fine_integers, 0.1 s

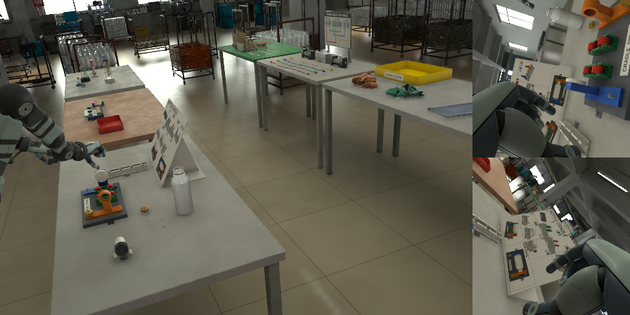R 517 -161 231, 47 5 -88, 85 27 46, 28, tips 12 11 104, 13 67 105, 6 36 62, -8 34 55. L 524 158 173, 47 -5 -88, -43 86 -28, 30, tips 13 -10 105, 13 -68 105, 5 -36 62, -8 -34 55. Base. Camera -330 -1390 794, 74 54 -40, 55 -83 -10
51719,-16086,23085,16481,21966,4640,2775,1223,1116,10437,1286,6685,10541,557,3615,6214,-818,3384,5523,52426,15841,17251,-6855,25859,-2431,3008,1263,-965,10471,1260,-6839,10527,549,-3627,6188,-834,-3365,5533,0,0,0

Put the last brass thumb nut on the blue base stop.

51702,-16240,23066,16494,21969,4671,2777,1203,1022,10469,1280,6716,10540,558,3615,6185,-807,3385,5516,52414,15682,17294,-6840,25850,-2402,3033,1270,-956,10471,1262,-6848,10526,549,-3681,6137,-833,-3364,5544,-371,-951,-854
